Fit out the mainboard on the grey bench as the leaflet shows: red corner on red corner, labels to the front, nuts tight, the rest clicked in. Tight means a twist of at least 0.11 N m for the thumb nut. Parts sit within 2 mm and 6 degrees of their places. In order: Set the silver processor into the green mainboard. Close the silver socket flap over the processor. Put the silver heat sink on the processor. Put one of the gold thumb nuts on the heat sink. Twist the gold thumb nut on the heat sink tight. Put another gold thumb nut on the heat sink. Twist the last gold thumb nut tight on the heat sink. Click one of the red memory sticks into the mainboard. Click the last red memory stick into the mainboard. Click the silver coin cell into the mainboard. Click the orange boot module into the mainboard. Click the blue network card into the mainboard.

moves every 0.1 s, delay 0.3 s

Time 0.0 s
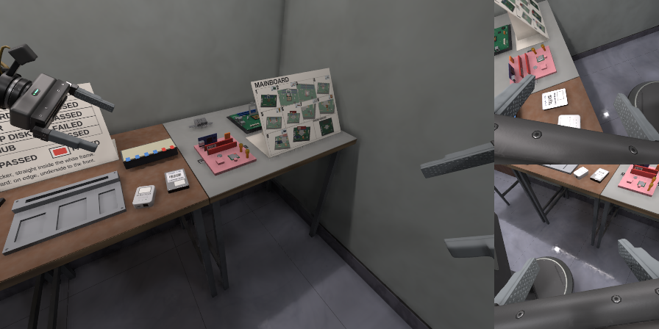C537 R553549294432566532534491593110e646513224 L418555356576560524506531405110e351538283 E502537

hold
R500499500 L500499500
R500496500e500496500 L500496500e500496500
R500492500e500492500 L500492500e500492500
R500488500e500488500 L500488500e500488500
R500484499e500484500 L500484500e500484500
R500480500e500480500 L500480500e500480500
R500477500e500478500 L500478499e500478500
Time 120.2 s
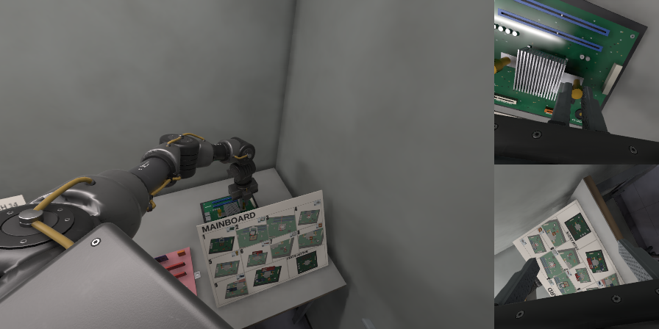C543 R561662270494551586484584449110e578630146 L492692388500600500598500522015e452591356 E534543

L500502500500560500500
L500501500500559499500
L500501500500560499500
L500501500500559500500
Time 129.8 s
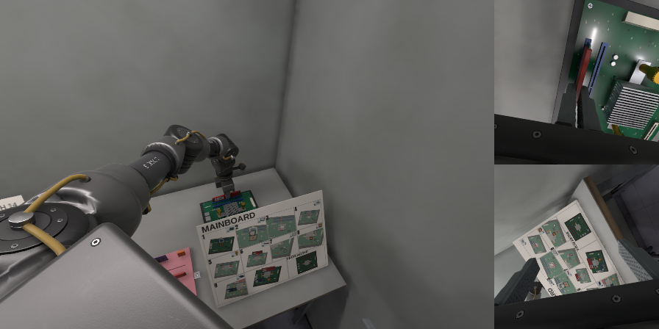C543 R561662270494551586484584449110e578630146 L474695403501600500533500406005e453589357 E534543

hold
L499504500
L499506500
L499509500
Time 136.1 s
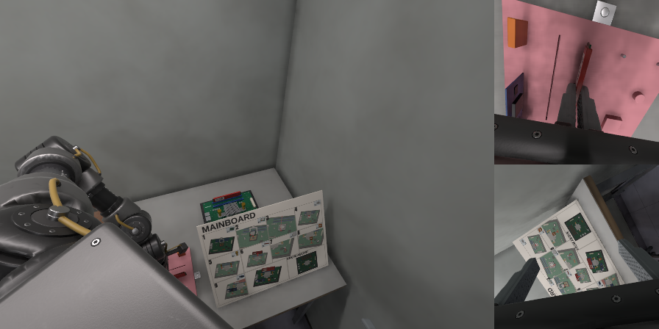C543 R561662270494551586484584449110e578630146 L427698316500600500533500405005e387582338 E534543

L492464538500467500500
L490480553500453500500
L493493560500446500500
L501498560500444500500
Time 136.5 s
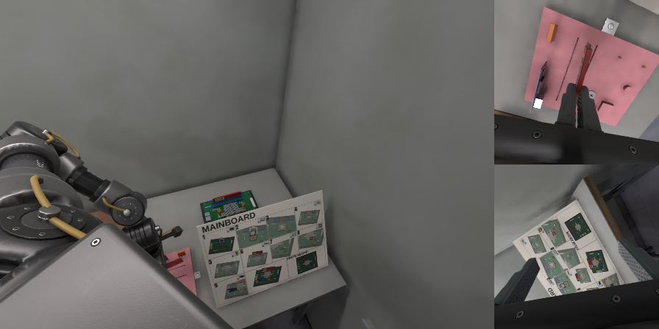C543 R561662270494551586484584449110e578630146 L426682325500600500556500417005e379570336 E534543

L515500556500444500500e520505518
L527499551500444500500e529508524
L538499547500445501500
L544499545500444501500
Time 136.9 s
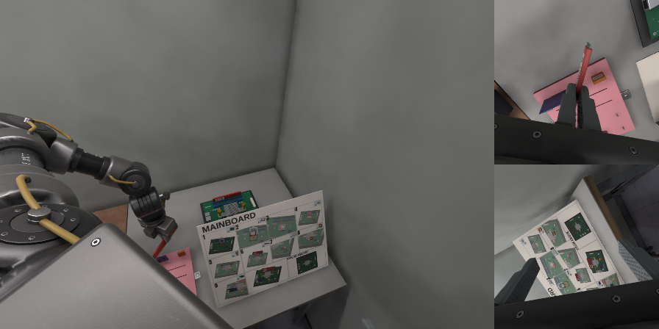C543 R561662270494551586484584449110e579630146 L427680349501600500599499483005e382568339 E534543

L547500545500444500500
L546500545500444500500
L547499545500444500500
L547499544500444500500
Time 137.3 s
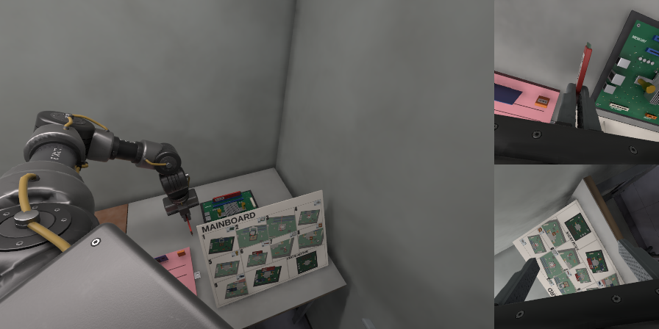C543 R561662270494551586484584449110e578630146 L443680368500600500581500559005e398573349 E534543

L546502543500445500500e557513516
L543507541500448500500
L534517533501458500500
L523527523501471500500
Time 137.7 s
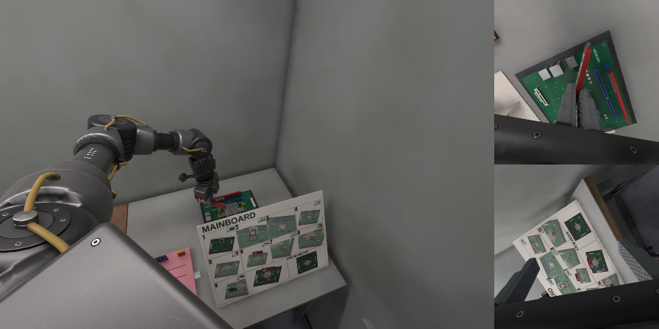C543 R561662270494551586484584449110e578630146 L463680387501600499512501599005e420580357 E534543

L511529512501485500500
L503525504
L499515500
L498506500
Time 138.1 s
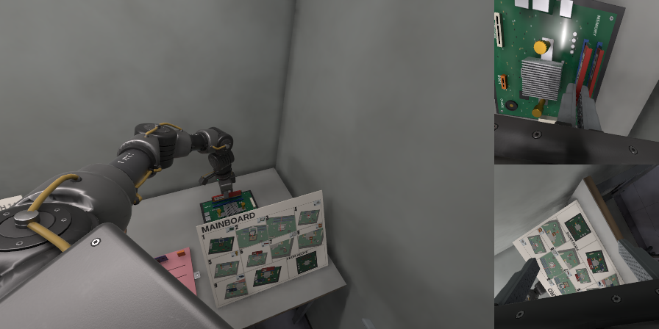C543 R561662270494551586484584449110e578630146 L474689397501600500467501595005e440588357 E534543

hold
hold
L500501500
L501503500500500499500
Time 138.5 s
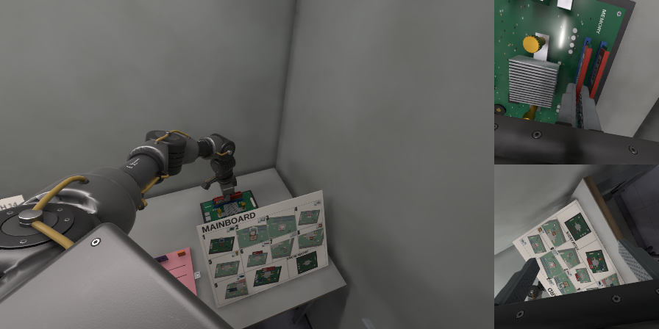C543 R561662270494551586484584449110e578630146 L474693398501600500467500594005e443590357 E534543

L501504500
L499505500500500499500
L498503499
L497501499
L498501499500500501500
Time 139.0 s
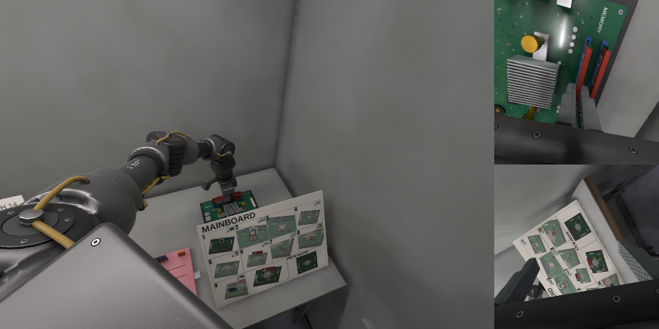C543 R561662270494551586484584449110e578630146 L474695398502600500467500594005e443591356 E534543

L499502499500500502500
L500502500
L500502500
hold
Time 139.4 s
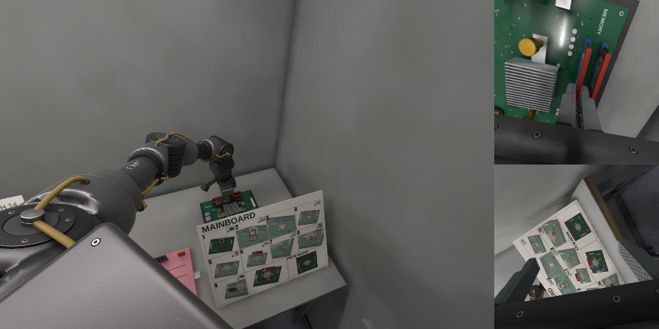C543 R561662270494551586484584449110e578630146 L474696397502600500467500595005e443592356 E534543

hold
L500503500
L500506500
L500508500
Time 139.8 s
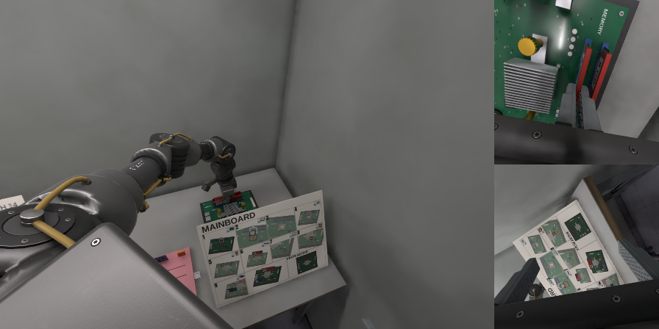C543 R561662270494551586484584449110e578630146 L474696398500600500467500595005e444592356 E534543

L500510500
L500511500
L500509500
L499506500
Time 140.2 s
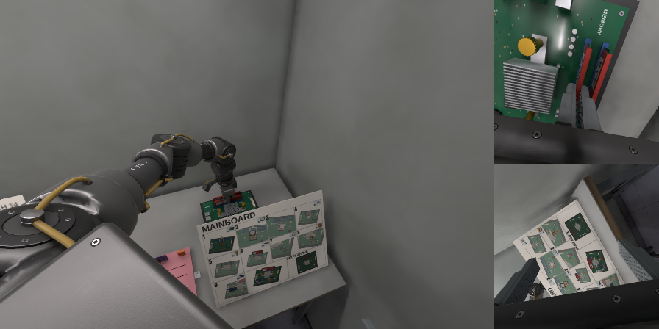C543 R561662270494551586484585449110e578630147 L474696398500600501467499594005e446593357 E534543

L499502500
L499500500
L500497500
L500497500500500500500
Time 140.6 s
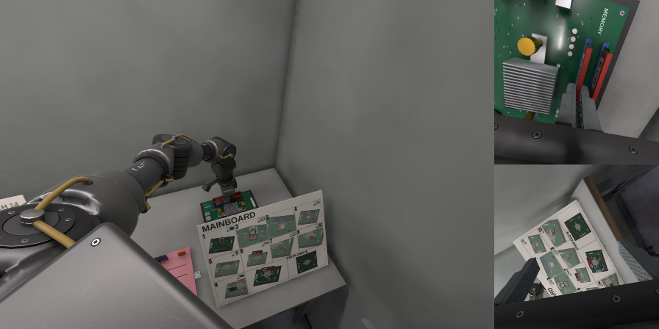C543 R561662270494551586484584449110e578630147 L474696398500600500467500594005e445593356 E534543

hold
hold
L500497500500500500510
L500497500500500500507
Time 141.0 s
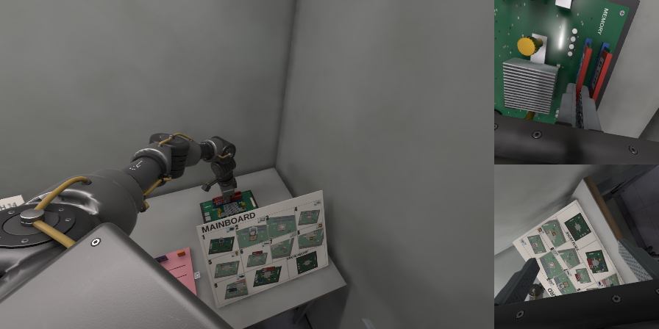C543 R561662270494551586484584449110e578630146 L474696397500600500467500595005e445592356 E534543

hold
hold
hold
hold
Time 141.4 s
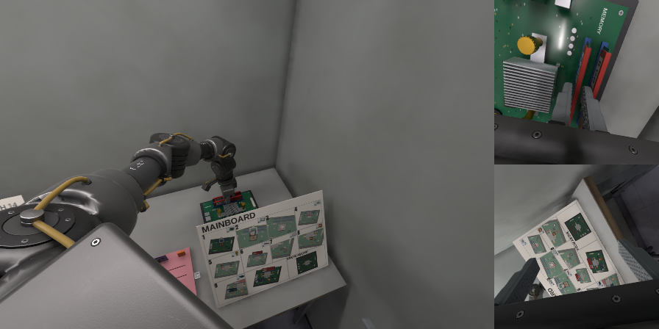C543 R561662270494551586484584449110e578630146 L474695398500600500467500594012e444592356 E534543

hold
L500489499
L497477497500499500517
L485473487500496500500
L471476472500493500500
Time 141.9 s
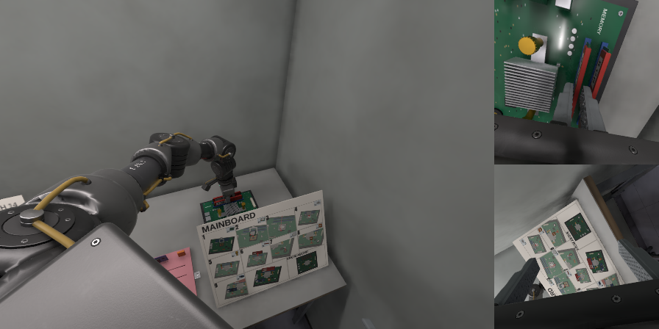C543 R561662270494551586484584449110e578630146 L474695397500600500467500595012e443591356 E534543

L459484462500490500500e434486492
L455493458499489499500
L454499455499489500500
L455501455499489500500
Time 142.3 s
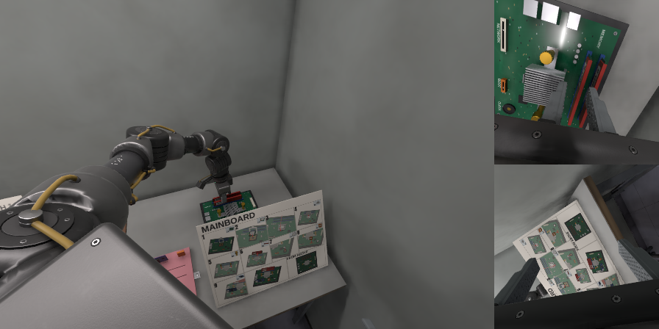C543 R561662270494551586484584449110e578630146 L466685390500600501461499592029e421585356 E534543

L456501456499489500500
L455500456499488500500
L456500455499488500500
L458500453500489499500
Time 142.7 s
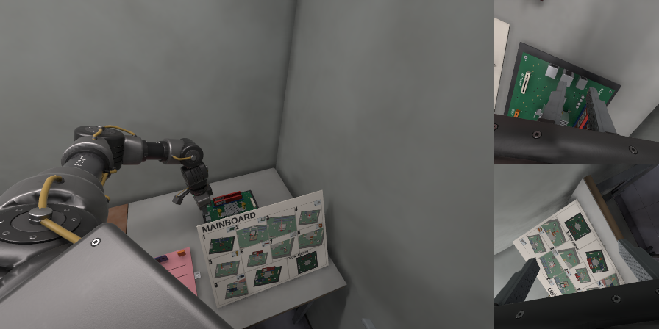C543 R561662270494551586484584449110e578630146 L447684372500600501447499585029e399581347 E534543

L466500448500489499500
L475500443499488500500
L486500440499488500500
L493500438500488500500
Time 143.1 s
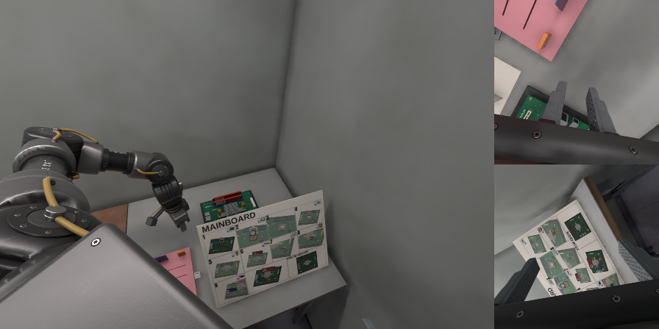C543 R561662270494551586484584449110e578630146 L429684353500600501433500574029e382574337 E534543

L496502438500489500500
L496506440499490500500e496506494
L497514449499491500500e500513496
L499522462500493499500e504520496
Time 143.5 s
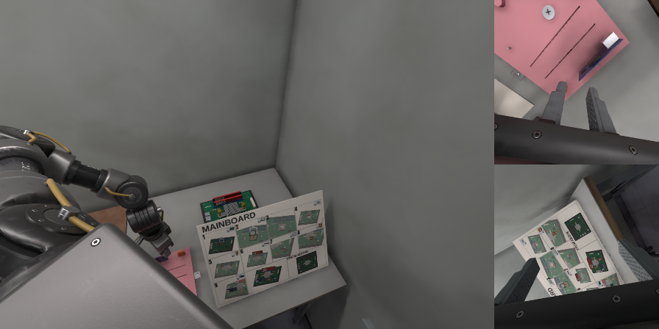C543 R561662270494551586484584449110e578630146 L424684327500600501421499562029e376573332 E534543

L499525476500496500500
L499522490500498500500
L500513497
L500505499
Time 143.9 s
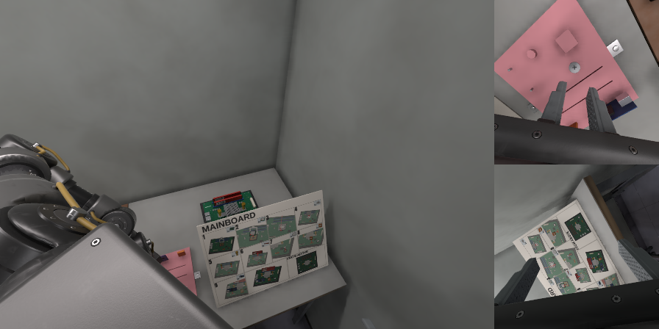C543 R561662270494551586484584449110e578630146 L422691308500600500414500552029e377580330 E534543

hold
hold
hold
hold
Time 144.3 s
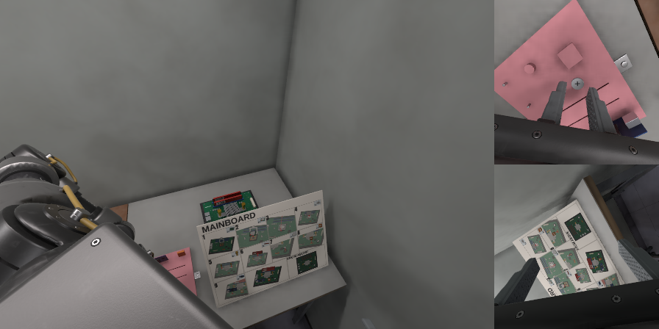C543 R561662270494551586484584449110e578630146 L422696306500600500414500551029e378583330 E534543

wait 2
L499506501
L499513502
L499516502
L500514501
L501508500
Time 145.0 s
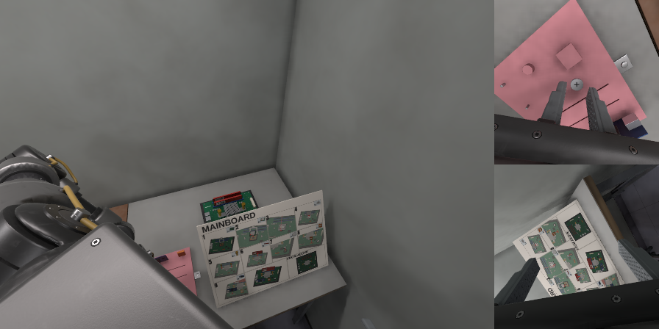C543 R561662270494551586484584449110e578630146 L422698307500600500414500551029e379584330 E534543

hold
L500500500
L500500500500500500471
hold
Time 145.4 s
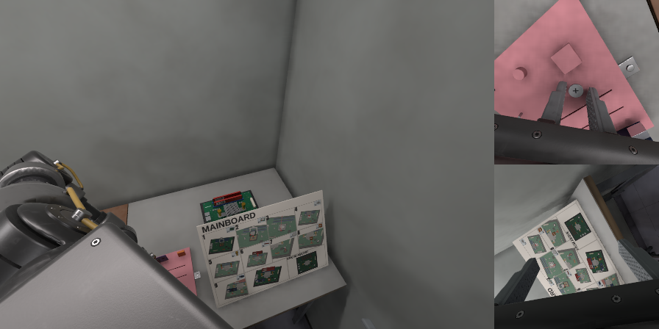C543 R561662270494551586484584449110e578630146 L422702307500600500414500551029e380587329 E534543

hold
hold
hold
hold
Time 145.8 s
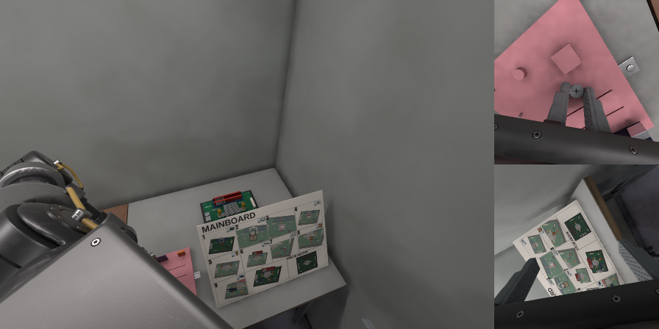C543 R561662270494551586484584449110e578630146 L422702307500600500414500551018e380587330 E534543

L500488500
L500475503
L501463515500502500500
L502459529500505500500
L503469545500507500500
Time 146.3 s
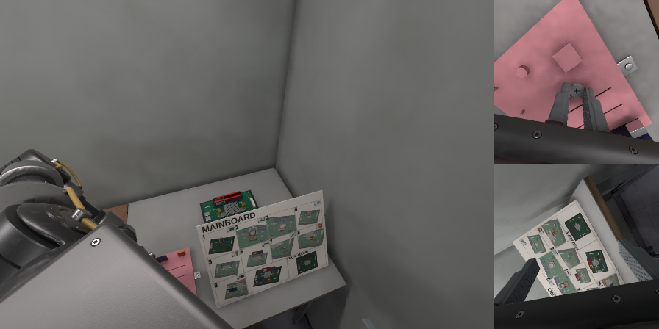C543 R561662270494551586484584449110e578630146 L422697307500600500414500551018e378583330 E534543

L504483558500508500500
L504495564499509500500
L504499566500510501500
L504500564500510501500
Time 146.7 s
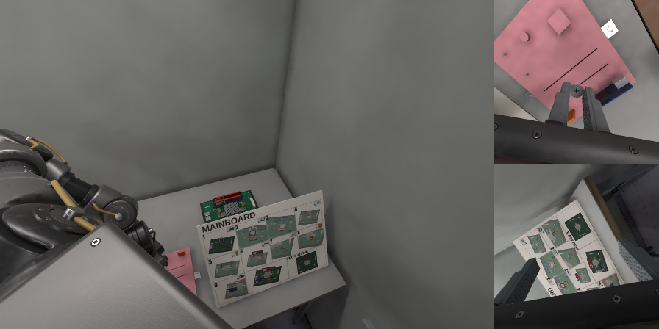C543 R561662270494551586484584449110e578630146 L423684325500600500419500558018e376572332 E534543

L507499564500509500500
L517499559500510500500
L530499552501511500500e532514523
L546500536501511501500e539516525
